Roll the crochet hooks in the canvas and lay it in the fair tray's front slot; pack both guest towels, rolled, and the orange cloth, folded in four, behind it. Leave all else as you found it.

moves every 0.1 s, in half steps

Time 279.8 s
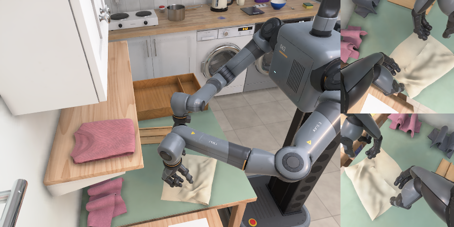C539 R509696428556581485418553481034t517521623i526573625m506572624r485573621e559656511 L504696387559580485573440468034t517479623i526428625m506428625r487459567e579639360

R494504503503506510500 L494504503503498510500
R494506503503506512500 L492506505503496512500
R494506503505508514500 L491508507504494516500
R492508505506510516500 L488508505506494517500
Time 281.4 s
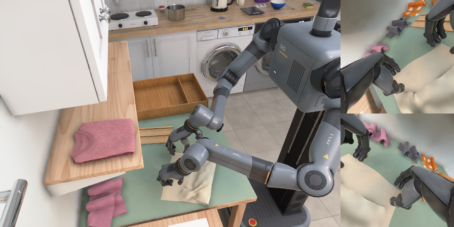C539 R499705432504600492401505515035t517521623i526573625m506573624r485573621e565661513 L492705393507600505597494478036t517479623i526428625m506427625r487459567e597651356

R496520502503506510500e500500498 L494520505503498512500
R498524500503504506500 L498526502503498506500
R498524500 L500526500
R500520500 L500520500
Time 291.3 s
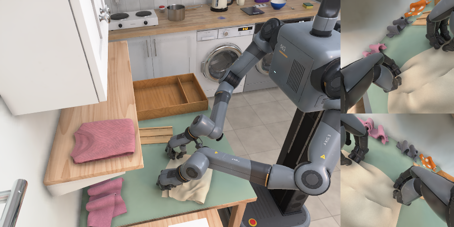C539 R497714432496600493402498518004t518542619i525561622m506566622r486566621e566662511 L489714395500600507598502479004t518460619i525439622m506438622r487459562e598655360

R502508500t500497502i500500501m500498501r500496500 Lt499506503m500499502r500500497
Rt499494503r500496500 Lt499506503r500500497
R500510500t499493503i500502501r500497500 L500510498t500505502i500498501r500499498
Rm500500502r500497500
Rt499495502 Lm500499502r500499501
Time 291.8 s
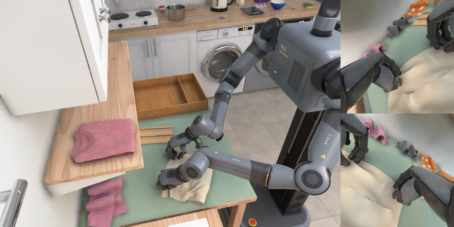C539 R497714432496600493402497518009t517537622i525562624m506564623r486561621e566662511 L489714395499600507598502479009t518464622i525438623m506439623r487459559e598655360

Rt500495501i500502500r500499500 Lt499505502m500498502r500500502
Rt500493501i500503500m500502501r500503500 Lt499507502i500497501m500496502r500501504
Rt499490501i500504501m500504501r499506500 Lt499509502i500495501m500494502r500501505
Ri500504501r499507500 Lm500493502r500501505
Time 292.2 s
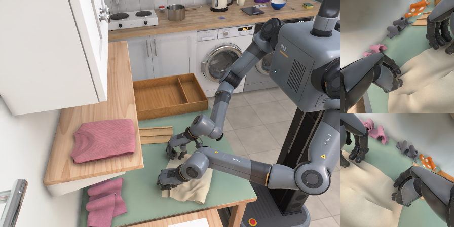C539 R497714432496600493402497518016t517533622i525566624m506564623r486565621e566662511 L489714395499600507598502479015t517467623i525435624m506437624r487459564e598655360

R500510500t499491502m500505502 Lt499510501i500496500m500494501r500500504
Rt499491502 L500512498t499510501m500494501
Rt499491502i500502500m500505502 Lt499510501i500499500m500494501r500500501
Rt499491502i500501500
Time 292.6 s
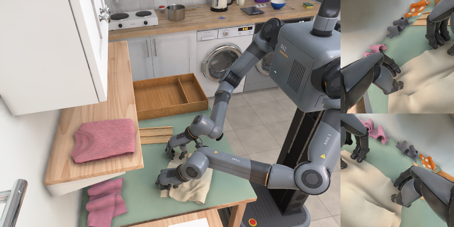C539 R497714432496600493402498518022t517529623i525568625m506566624r486568621e566662511 L489714395500600507598502479024t517473623i525432624m506432624r487460567e597655360

Rt500499501i500499500m500501501r500495500 Lt500502501i500499500m500498501
Rt501505499i500496499m500499500r501494500 L500512498t501491499i500503500m500504500r500500499
R500512502t501510497i499493498m500497499 L500510498t502482496i499508498m500508498r500500497
R498510502t501510497 Lt503475492i499512497m500511496
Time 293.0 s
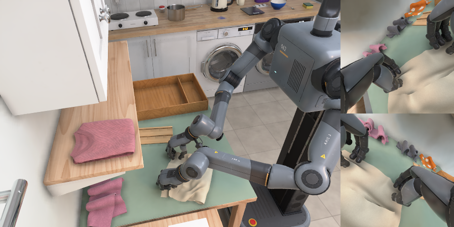C539 R497714432497600493402498518012t518535622i525563623m506564623r486562621e566662511 L489714394500600507598502479008t518462621i525437623m506438622r487460565e597655360

Rt501513496i499493498m500496499r500499500 L498510500t502480493i499511497m500510497r500500497
R500508500t501514495i499492498m500496500 Lt501491497i500506499m500506499r500500497
Rr500499500 Lt500497500i500504500m500501501r500500497
R500508500t501505498r500499500 L500510500t500501501i500503500m500499501r500500497
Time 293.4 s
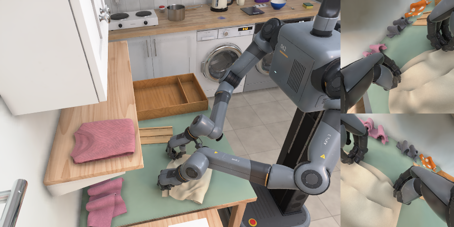C539 R497714432496600493402498518000t518544619i525558622m506561622r486561621e566662511 L488714395499600507598502479000t518454619i525441623m506443622r487460561e597655360

R500510500t500501500i500498500m500499501r500498500 Lt499503502i500502500m500499501r500500497
Rt500498501i500500501m500500501 Lt499504502i500501500m500498501
Rt500500501i500499500m500500501r500498500 Lt500504502i500500501m500498502
R500510500t500500501i500499500m500500501 Lt500506502i500498501m500497502r500500503
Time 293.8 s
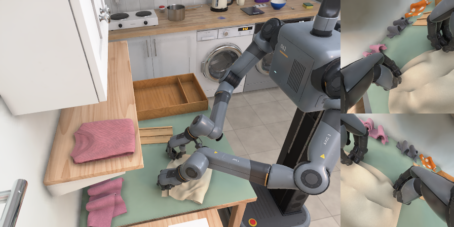C539 R497714432496600493402497518001t518542620i525558623m506560622r486558621e566662511 L488714395499600507598502479000t518459621i524442623m506443622r487460559e597655360

Rt501506498i500496499m500498500 L500512498t499508502m500497502r500501506
R498510500t501509496i500494498m500497500r500499500 Lt499508502m500497502
Rt502514494i499492497m500496499 L498512500t499504502r500500505
Rt502514494i499492497 Lt500497500i500501500m500500501r500499501
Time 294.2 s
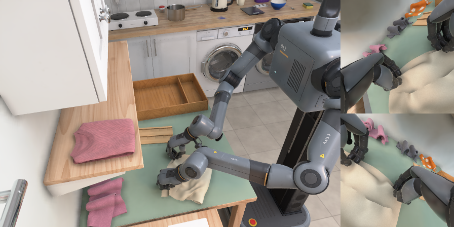C539 R496714432496600493402498518000t518543620i524557623m506559622r487557620e566662511 L488714395499600507598502479004t517462622i525440624m506442623r487460565e597655360

R498510502t502514494i499491497m500496500 L500512498t501490497i500505499m500503499r500499498
Rt502514494r500499501 Lt501487495i499507498m500505498r500500497
Rt502515494 L500510498t502484493i499508497m500507497r500500497
Ri499490496m500496499r500499500 L500510498r500500497
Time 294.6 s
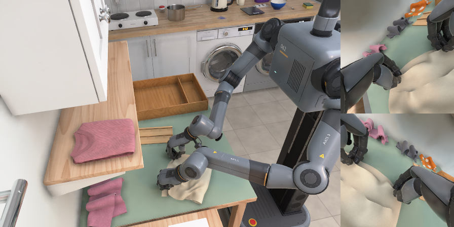C539 R496714432496600493402498517000t518543620i524557623m506558622r487556621e566662511 L488714395499600507598502479000t517457621i524443623m506446622r487460562e597655360

R498512502m500496499r500499500 Lt502483493i499509497m500506498r500500497
Rt502516493m500495499 Lt503483492m500506497r500500497
R498510502 L498510498t503483492i499510496r500499497
L498512498t503482492m500507497
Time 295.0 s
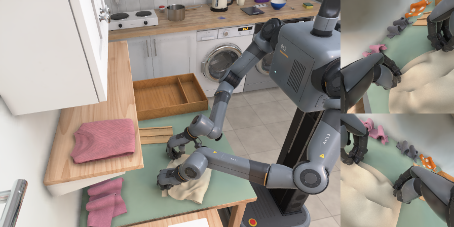C539 R496714432496600493402498517000t518543621i524557623m506557623r487555621e566662511 L488714395499600507598502479000t517456621i524443623m506446622r487459558e597655361

Ri499489496
Lr500499499
hold
Li499510497r500499499
hold
hold
Li499511496
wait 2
R498510502 L500510498
R496506502502500498500 L500508498
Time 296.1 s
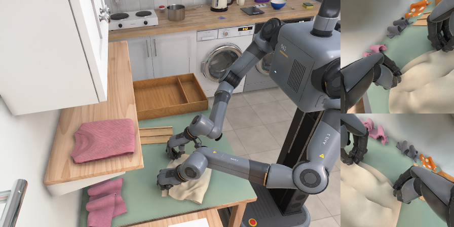C539 R496714432496600493402498517000t518543621i524557623m506557623r487555621e566662511 L488714395499600507598502479000t517456621i524444624m506447622r486457557e596655361

R496502502 L500504498
R496498500r500499500 L498500500
R494492501500500496500t502516493i499489496m500496499 L498496500500500498500
R494486501i499488496 L498490500500500498500m500507497
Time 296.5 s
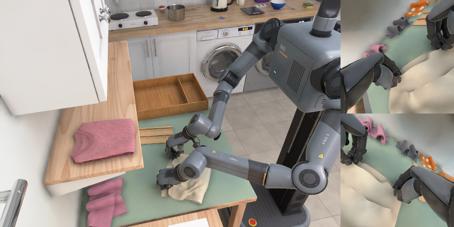C539 R495713433499600493402500518000t517545620i524557623m506556623r487554621e565661511 L487713395501600507598501479000t517456621i524444624m506447622r486457557e596655360

R492484503500500498500 L498486500500500498500
R490486503500498498500t503516492m500495498r500499500 L498486502500498498500t503481491
R488490503500496496500i499488495 L496488502500498498500
R486492505500494496500t503517492 L494490503500496496500
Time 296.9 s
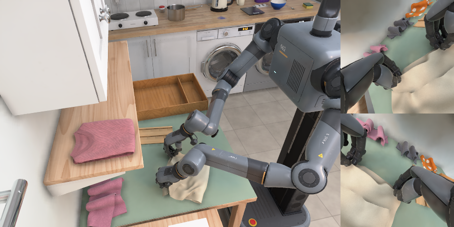C539 R493710433501600493401502515000t517544621i524556624m506556623r487553621e564660511 L487711395502600507598499480000t517456621i524444624m506447622r486457557e595654360

R484494506500492498500 L494492503500494496500
R484496506500490498500 L494494505500494496500m500507496
R484496506500492496500 L497496506500494496500
R484494506500492496500 L497496506500494498500
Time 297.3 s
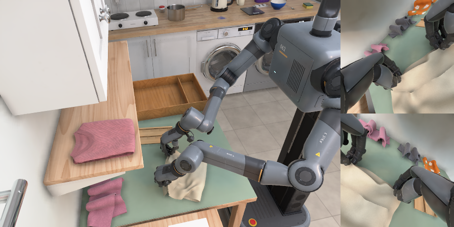C539 R489709434504600493400505509000t517544621i524556624m506556623r487553621e562659512 L486709396505600507599496485000t517456621i524444624m506447622r486457557e593654361

R484494506500492498500 L494496505500494498500
R484496506500492498500 L494496505500494496500
R484496506500492498500 L494496505500494496500
R484496506500492498500 L496496504500494496500
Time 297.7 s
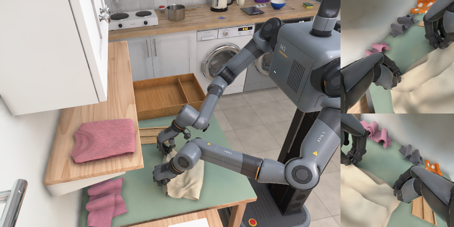C539 R486708436506600494400506502000t517545621i524556624m506556623r487553621e560657513 L485708397507600507599493489000t517456621i524444624m506447622r486457557e591654363

R484496504500492496500 L496496504500494498500
R484496504500492496500 L494496505500494498500
R486496505500492498500 L494496505500494496500
R486496505500492498500 L494494505500494496500
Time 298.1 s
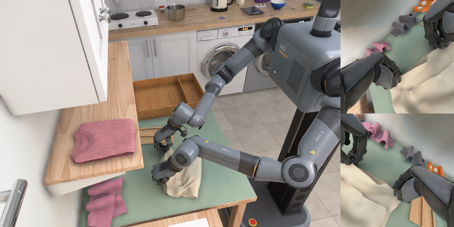C539 R483707437509599494400509496000t517545621i524556624m506556623r487553621e558655514 L483707398509599507599491494000t517456621i524444624m506447622r486457557e589653365

R484494506500492498500 L496496504500496498500
R486496505500494498500 L496496502500496498500
R492498503500496498500 L496496502500496498500
R494498503500496498500 L498498502500496498500
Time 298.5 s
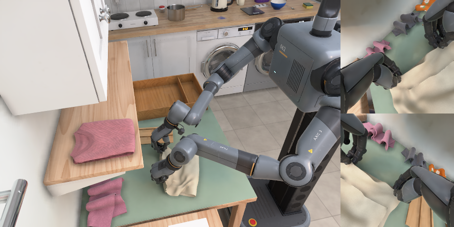C539 R481707437511599494401510492000t517545621i524556624m506556623r487553621e557654514 L483707399511599507599490497000t517456621i524443624m506447622r486457557e588653366

R494498503500496498500 L498498502
R496498500
hold
hold
hold
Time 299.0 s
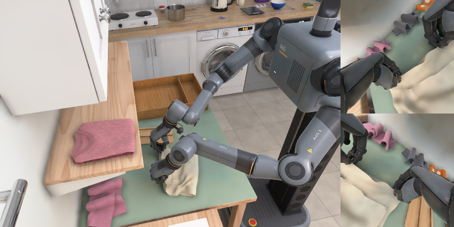C539 R480706438512599494401511490000t517545621i524556624m506556623r487553621e556653514 L482706399511599507599489498000t517456621i524443624m506447622r486457557e587653366

R500498500 L502498502
R502496502500500498500 L502498502502500498500
R504492502 L502496500502502496500
R506490499500502498500 L504494500
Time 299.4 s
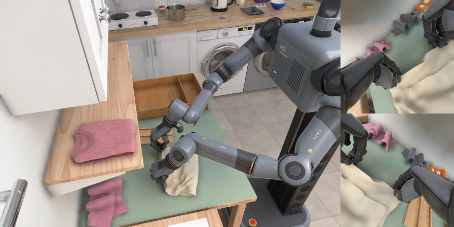C539 R480705438513599494401512491000t517545621i524556624m506556623r487553621e556653514 L483706399513599508599487497000t517456621i524443624m506447622r486457557e587653366

R508488499500502496500 L506492499500504496500
R510486499499502494500 L506490501500504496500
R510484501499502494500 L506488501500504496500
R510482499499502494500e495494507 L508488501499506494500
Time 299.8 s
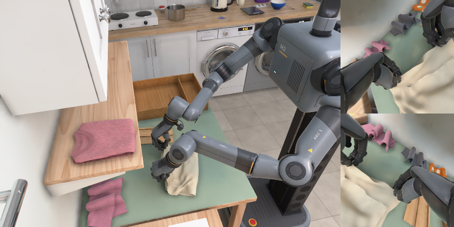C539 R483702438516598493402516492000t517545620i524556624m506556623r487553621e556653514 L485704399516598507599484494000t517456621i524443624m506447622r486457557e587652365

R512482501499504494500 L508488501499506492500
R512482501499504494500 L508486501499504494500
R512484501499502494500 L508486499501504494500
R514482499499502494500 L510488499501504494500
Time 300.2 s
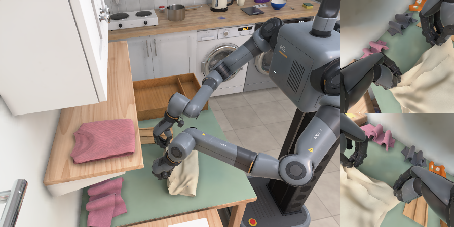C539 R486698437521598492402520494000t517545620i524556624m506556623r487553621e555652515 L487701399521597507597479490000t517456621i524443624m506447622r486457557e586650364

R516484498499500492500 L512488499499502492500
R516486498499500492500 L514488501499502492500
R516486500499500494500 L514488501499500494500
R516488500499500494500 L514488499499500494500
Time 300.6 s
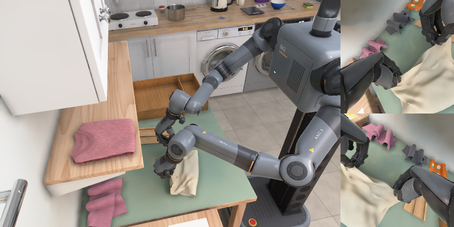C539 R489695437525596492403525494000t517545620i524556624m506556623r487553621e555652516 L490698399526596506596475490000t517456621i524443624m506447622r486457557e586649363

R518488498499500494500 L514488499499500492500
R518486498499500494500 L514488501499500492500
R518486498499500494500 L516490500499500494500
R518488500501500492500t503516493 L516488498499500494500
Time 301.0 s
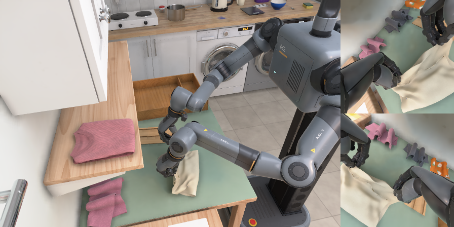C539 R493692437530595491405529494000t517545620i524556624m506556623r487553621e555652516 L493696399531595505595470490000t517456621i524443624m506447623r486457557e586649362

R518486500501500492500 L516488498501500494500
R516486498499500494500 L514488499501500494500
R518488498500500496500i499487495r500499500 L514488501499500494500
R518488498500500496500 L514486501499500494500
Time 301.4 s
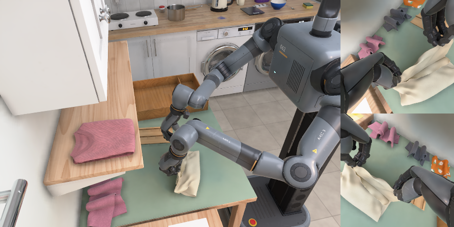C539 R497689437534594491406533494000t517545621i524557624m506556623r487553621e556653516 L497693399535593506593466490000t517456621i524443624m506447623r486457557e587648361

R516488500499500494500m500494498 L514488499
R514490501499500494500t503517493 L512490499500500496500
R512492501 L510492499500500496500
R510494499500500498500t503517492 L506492499
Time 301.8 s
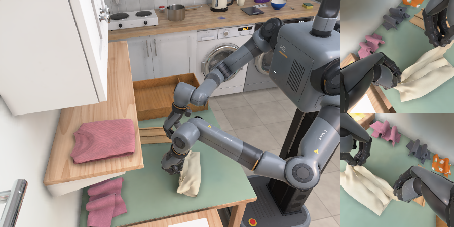C539 R500687437537593491407536494000t517546621i524557624m506556624r487552621e556653517 L499691398537593505592463490000t517456621i524443624m506447623r486457557e587648360

R506494499t503517492i499486494m500493497r500499500 L506496501500500498500
R506496499500500498500 L504496502
hold
hold
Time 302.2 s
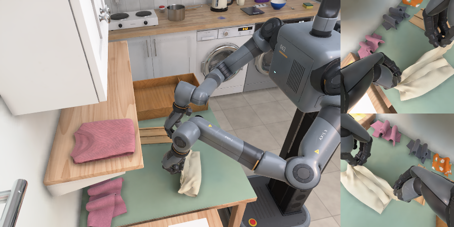C539 R501687437538592491407537494000t517546621i524557624m506556624r487551621e556653517 L500690398538592505592463490000t517456621i524443624m506447623r486457557e587648359

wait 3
R502498500 L502498500
R502496500 L504496500
R504494502 L506496499
R506494501 L506494499
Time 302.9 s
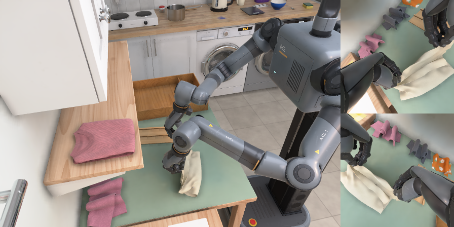C539 R502686436538592491407537494000t517546621i524557624m506556624r487551621e556653517 L500690398538592505592463490000t517456621i524443624m506447623r486457557e588648359

R508492501 L506492499
R508490501 L508490499
R508490501 L510490497
R508490499 L510490497
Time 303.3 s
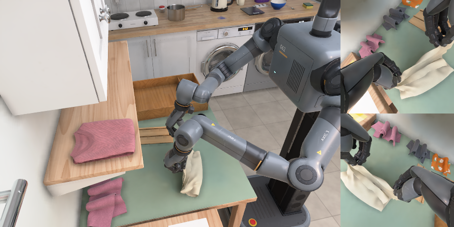C539 R503684437537592491407537494000t517546621i524557624m506556624r487551621e557653517 L502688398538592505592463490000t517456621i524443624m506447623r486457557e589648358

R510490499 L510490499
R510490499 L508490501
R508490501 L508490501
R508490501 L510490499
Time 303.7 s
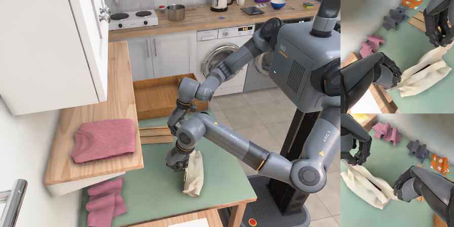C539 R505682437537592491407537494000t517546621i524557624m506556624r487551621e557654517 L504686398538592505592463490000t517456621i524443624m506447623r486457557e590647357

R508492501 L508492497
R506492501 L506492499
R504494500e496494504 L504494500
R504496500 L504496500
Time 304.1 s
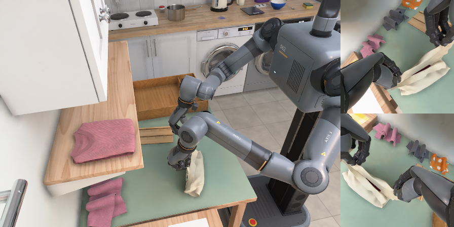C539 R507681437538592491407537494000t517546621i524557624m506556624r487551621e557653518 L505684398538592505592463490000t517456621i524443624m506447623r486457557e591647356

hold
hold
hold
hold
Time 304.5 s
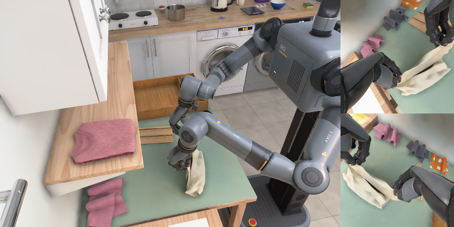C539 R507680437538592491407537494000t517546621i524557624m506556624r487551621e557653518 L506684398538592505592463490000t517456621i524443624m506447623r486457557e591647356

hold
hold
hold
hold
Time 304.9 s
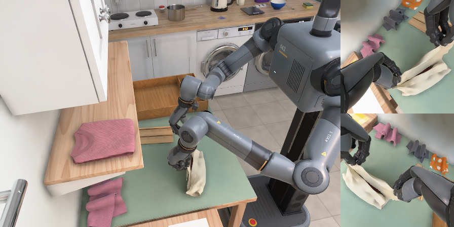C539 R507680437538592491407537494000t517546621i524557624m506556624r487551621e557653518 L506684398538592505592463490000t517456621i524443624m506447623r486457557e591647356

hold
hold
hold
hold
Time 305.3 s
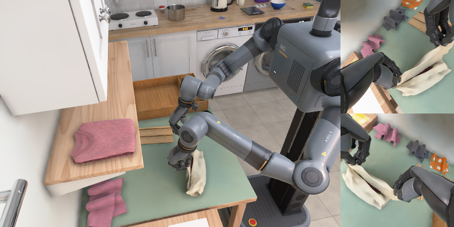C539 R507680437538592491407537494000t517546621i524557624m506556624r487551621e557653518 L506684398538592505592463490000t517456621i524443624m506447623r486457557e591647356

hold
hold
R504500500500500502500 L502500500
R508500499 L506500499500500502500
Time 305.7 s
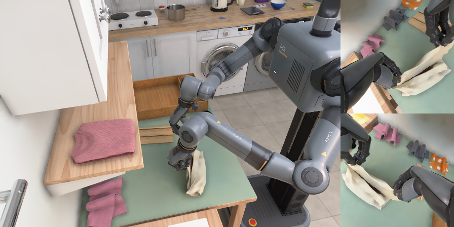C539 R507680437537592491407537494000t517546621i524557624m506556624r487551621e557653518 L506684398538592505592462490000t517456621i524443624m506447623r486457557e591647356

R512502501500500504500 L510500499501500506500
R516502500501500508500 L514502501501500508500
R520502500501500510500 L518504498501500508500
R522504500501500510500 L520504498499500510500
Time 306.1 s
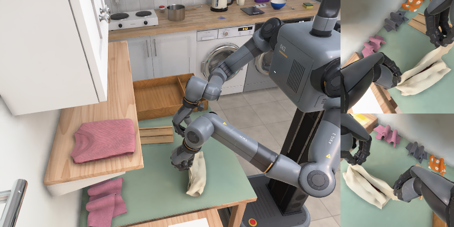C539 R510681437532594491405532494000t517546621i524557624m506556624r487551621e559655520 L508685397533594506594467490000t517456621i524443624m506447623r486457557e596649354

R528504497501500512500 L522504500499500512500
R530504497501500514500 L526504499501500514500e542504482
R530506499501500514500 L526504497502500516500
R530508499501500514500 L526506497501502514500
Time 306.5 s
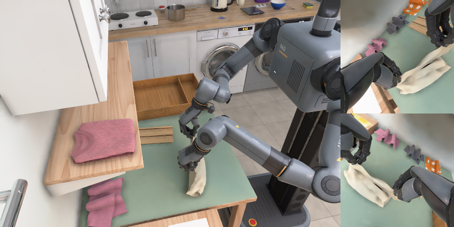C539 R516682436523597492403522495000t517546621i524557624m506556624r487551621e562657523 L513686397523597506597478490000t517456621i524443624m506447623r486457557e605650350

R528508499501500514500 L524508498499500514500
R524510498501500514500 L520508500499500514500
R524512498501500514500 L520510500501500514500
R522512498501500514500 L520510498501500514500
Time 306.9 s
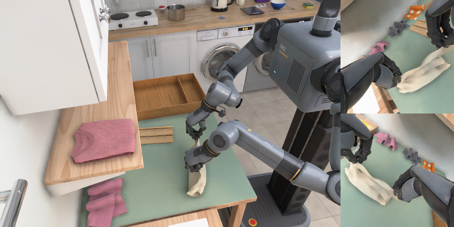C539 R521684436512599493401511495000t517546621i524557624m506556624r487551621e565659525 L518688397512599506599488489000t517456621i524443624m506447622r486457557e615652348

R522512500501500514500 L520510498502500516500
R522512500500500516500 L518512500500500516500
R520514500500500516500 L518512500499500514500
R520514500501500514500 L518512500501500514500
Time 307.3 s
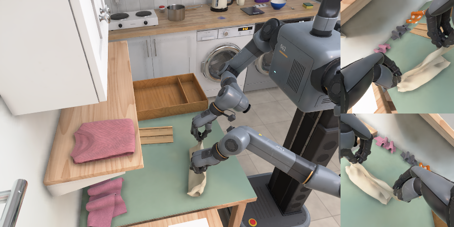C539 R526687436500600493400500495000t517546621i524557624m506556624r487551621e568660527 L521690397501600507599500489000t517456621i524443624m506447622r486457557e624653348

R520514498501500514500 L516512498501500514500
R520514498501500514500 L516514498501500514500
R518516500501500514500e505502508 L516514498502500516500
R516518500499500514500e503502508 L514514499500500516500
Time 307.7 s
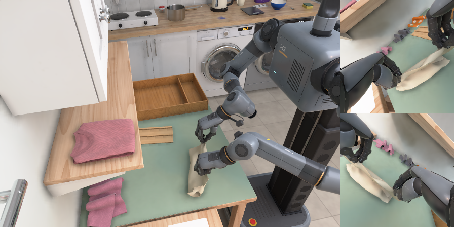C539 R529690435489599495401489495000t517545621i524557624m506556624r487551621e570661528 L524693396490599508599511489000t517456621i524443624m506447622r486457557e634655349

R514520499499500514500e507504505 L512516499499500514500
R514520499501500514500e508504503 L512518501501500514500
R514520499501500514500 L512518499501498514500
R514520501499500514500 L514518499501498514500
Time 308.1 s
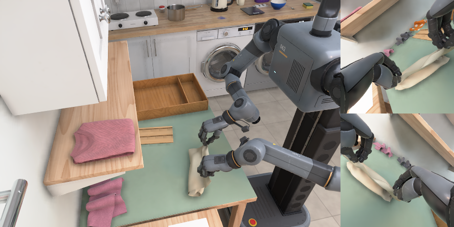C539 R532695435478598495403478495000t517545621i524556624m506556624r487551621e571662529 L527697396479597508597522489000t517456621i524443624m506447622r486457557e643657353

R514518501501500514500 L512516499501500514500
R512516501501500512500 L510512501499500512500
R508512499499500510500 L508510501499500510500
R506510499499500508500 L506510499501500508500
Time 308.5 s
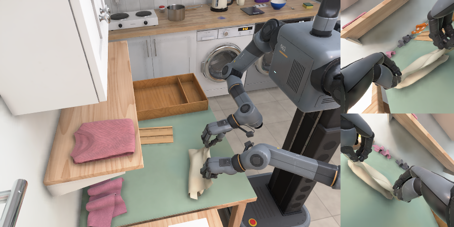C539 R534698435469595495405469495000t517545621i524556624m506556624r487551621e573663529 L529699396470595508595531489000t517456621i524443624m506447622r486457557e650658357

R506508499501500506500 L504508500501500506500
R504506500 L504506500500500504500
R502502500500500502500
hold
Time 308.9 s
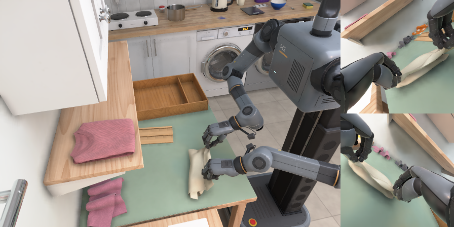C539 R535699435466594495406466495000t517545621i524556624m506556624r487551621e573664529 L529701396467594509594534489000t517456621i524443624m506447622r486457557e652659359

hold
R500502500 L500502500500500502500
R502506500500500502500 L502504500500500504500
R502510500501500506500 L504508500499500506500
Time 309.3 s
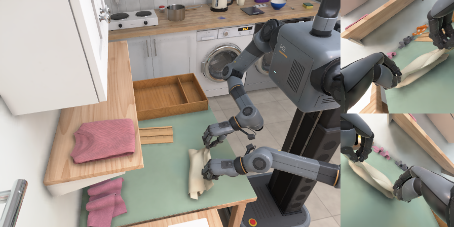C539 R535700435466594495406465495000t517545621i524556624m506556624r487551621e574664529 L529701396466593509593535489000t517456621i524443624m506447622r486457557e653659360

R502510500501500508500 L504510500499500506500
R502514500501500508500 L504512500501500508500
R504518500499500510500 L504514500501500510500
R504518500499500510500 L504516500501500512500
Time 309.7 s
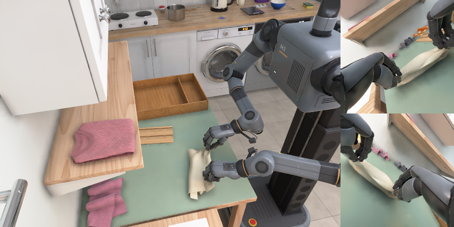C539 R535703435459591496409459495000t517545621i524556624m506556624r487551621e574664528 L530704396460591509591541489000t517456621i524443624m506447622r486457557e657661365

R504518500501498510500 L504514500501500512500
R502518500501500510500e496500496 L504516498499500510500
R500518500499500512500 L504516500499500510500
R498518500501500510500 L502516500501500512500
